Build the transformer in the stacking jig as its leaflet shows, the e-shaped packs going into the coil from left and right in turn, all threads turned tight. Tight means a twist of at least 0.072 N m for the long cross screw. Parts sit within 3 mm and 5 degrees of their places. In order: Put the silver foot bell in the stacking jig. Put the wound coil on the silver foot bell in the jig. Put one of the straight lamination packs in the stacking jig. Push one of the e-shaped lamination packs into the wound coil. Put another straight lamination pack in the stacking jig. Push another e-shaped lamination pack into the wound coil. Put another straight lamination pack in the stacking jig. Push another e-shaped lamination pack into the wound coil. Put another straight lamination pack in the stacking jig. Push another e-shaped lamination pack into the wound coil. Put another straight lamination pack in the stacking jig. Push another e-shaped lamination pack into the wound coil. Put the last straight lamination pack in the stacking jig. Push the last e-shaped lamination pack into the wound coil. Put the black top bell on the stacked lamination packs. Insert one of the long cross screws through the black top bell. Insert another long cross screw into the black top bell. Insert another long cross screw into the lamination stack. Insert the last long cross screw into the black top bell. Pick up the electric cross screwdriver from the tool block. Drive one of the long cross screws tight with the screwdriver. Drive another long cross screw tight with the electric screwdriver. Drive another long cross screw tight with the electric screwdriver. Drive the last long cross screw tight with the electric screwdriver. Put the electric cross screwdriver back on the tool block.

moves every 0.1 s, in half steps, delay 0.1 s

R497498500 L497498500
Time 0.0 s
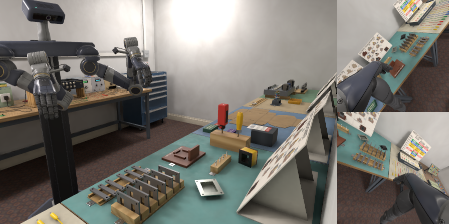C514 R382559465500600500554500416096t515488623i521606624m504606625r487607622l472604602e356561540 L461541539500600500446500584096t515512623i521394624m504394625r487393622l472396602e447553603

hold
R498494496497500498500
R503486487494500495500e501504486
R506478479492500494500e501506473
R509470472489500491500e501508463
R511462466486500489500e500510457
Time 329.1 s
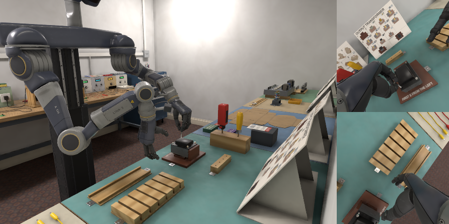C514 R491593455543571556456571444088t515495624i524598625m506599626r490541566l479539559e415576432 L514591501498600494421502561002t515462624i524445626m506446625r490459563l479460557e467535594

L496512499e507492501
L498512499e510492500
L498512499e509492502
L497508500e504496501
Le502498501
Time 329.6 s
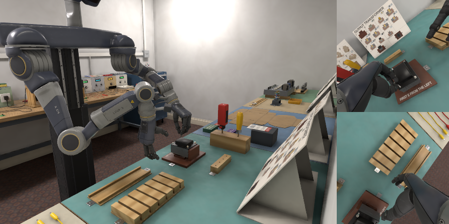C514 R491593454543571556456571444088t515495624i524598625m506599626r490541566l479539559e415576432 L514595501498600493421503561002t515462624i524445626m506446625r490459563l479460557e468533594

L497498500
hold
hold
Lt500501500i500498500m501498500r500500501
Lt500506500i500493500m501493500r500500502l500500502
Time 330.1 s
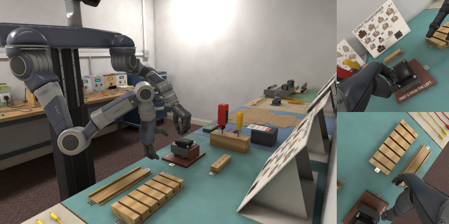C514 R491593454543571556456571444088t515495624i524598625m506599626r490541566l479539559e415576432 L514595501498600493421503561002t515463624i524445626m506445625r490459563l479460557e468533594

Lt500509501i501491500m500490501l500501503
Li500492500m500491501r500500502
Lt500504500r500500502
hold
hold
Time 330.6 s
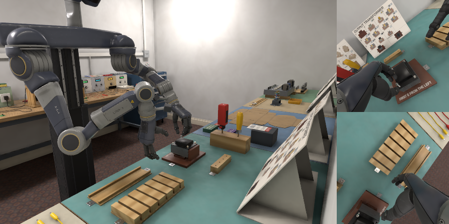C514 R491593454543571556456571444088t515495624i524598625m506599626r490541566l479539559e415576432 L514595501498600493421503561021t515471624i524435626m506434626r490460566l479461560e468533594

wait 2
L500508497t500503500i500498500m500498500e507500498
L502516497e511500496
L500512497t500502500e508502496
Le503500500
hold
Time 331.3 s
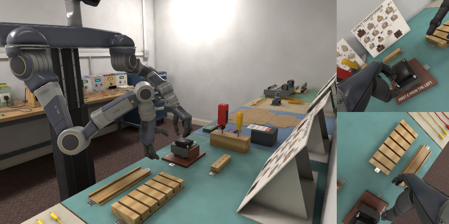C514 R491593454543571556456571444088t515495624i524598625m506599626r490541566l479539559e415576432 L515598500498600493421503561026t515474624i524433626m507432626r490460566l479461560e470533594

hold
Lt500496500i500505500m500505500
Lt500495500m500506500
Lt500495500i500506500m500506500
Lt500496500i500506500m500506499
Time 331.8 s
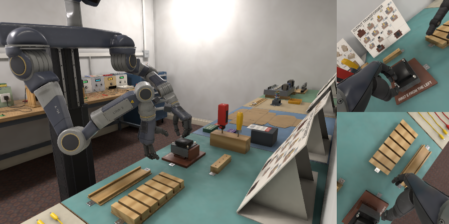C514 R491593454543571556456571444088t515495624i524598625m506599626r490541566l479539559e415576432 L515598500498600493421503561017t515470624i524437626m506437626r490460566l479461560e470533594

Lt500496500i500506500m500506500
Lt500496500i500506500m500506500
Lt500496500i500506500m500505500
Lt500496500i500506499m500506499
Lt500496500
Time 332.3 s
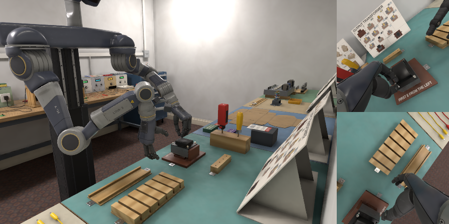C514 R491593454543571556456571444088t515495624i524598625m506599626r490541566l479539559e415576432 L515598500498600493421503561001t515463624i524447626m507447625r490460566l479461560e470533594

Lt500496500
Lt500498499
Lt500495498i499502499m499502499r500500498l500500498
Lr500500497
L499500502t500495499i499503500m500502499l501500497e504494501
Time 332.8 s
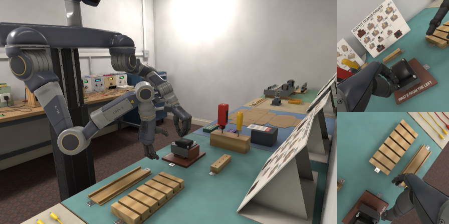C514 R491593454543571556456571444088t515495624i524598625m506599626r490541566l479539559e415576432 L515598500498600493421503561000t515461624i524450625m506449625r490460565l479461559e470533594

L499500504r500500497e508482503
L494500505t500498500i500501500r500500497l500500498e506480505
L490500503t500497499i500502499m500502500l500499498e505486504
L492500497r499499498e511490499
L498500493i499502499l500499499e516492495
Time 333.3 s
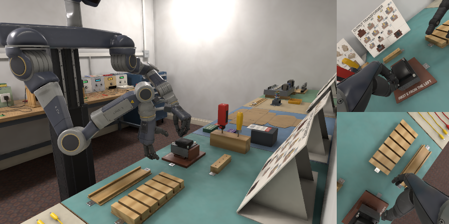C514 R491593454543571556456571444088t515495624i524598625m506599626r490541566l479539559e415576432 L514598501498600493421503561000t515459624i524451625m506451625r490459561l479460555e472529594

Lt501496499l500499499e517486498
L499500502r500499499e513482500
Le504490501
hold
hold
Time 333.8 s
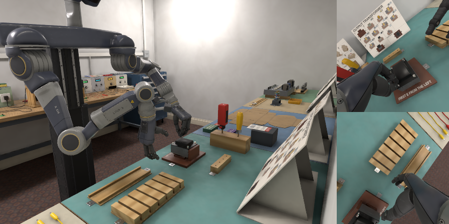C514 R491592454543571556456571444088t515495624i524598625m506599626r490541566l479539559e415576432 L514598501498600493421503561000t515459624i523450625m506451625r490458559l478459554e474526594

Lt500496499
hold
Lt500500499i500498500m500497500r500501501l501501501
Lt500507500i501490501m500489501r500501504l501502503
Lt500512501i501485501m501484502r500501505l500500503
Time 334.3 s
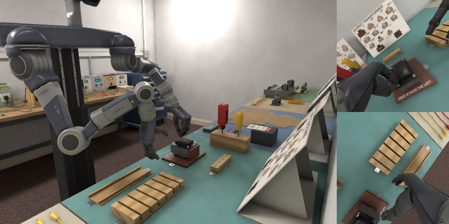C514 R491593454543571556456571444088t515495624i524598625m506599626r490541566l479539559e415576432 L514598501498600493421503561000t515460624i523450625m506450624r490459560l479460555e474526594

Lt500511501i500487501m500486501r500500504l500500503
Li500491500m500491500r500500502l500500502
Li500494500m500497500r500500502
Ll500500501
Lm500501500l500500501
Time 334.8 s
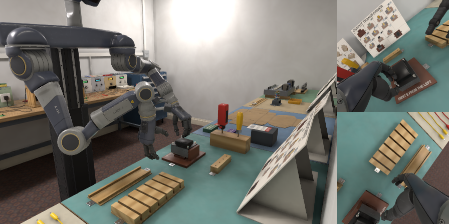C514 R491593454543571556456571444088t515495624i524598625m506599626r490541566l479539559e415576432 L514598501498600493421503561023t515472625i524434626m507434626r490460565l479460559e474526594

hold
Li500501500
Li500502500
hold
L499498502
L502498507i500501500
L506498512
L503502512
L498506509
